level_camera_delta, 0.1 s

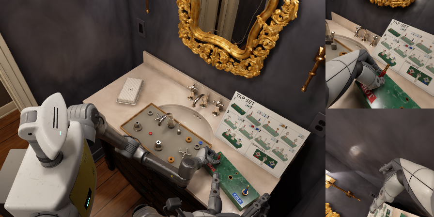R 181 600 287, 50 13 85, 86 3 -51, 104, tips 9 -10 133, 25 112 135, 7 113 135, -11 113 131. L 282 1207 738, 82 57 2, 3 0 -100, 0, tips 16 -37 133, 17 -60 135, 7 -49 68, -11 -47 60. Base. Camera 1288, 0 74 67, 100 1 0

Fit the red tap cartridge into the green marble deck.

R501500501500500500500 L500509500500500501499t500486496i502512495m500500500r500500500 B500500500
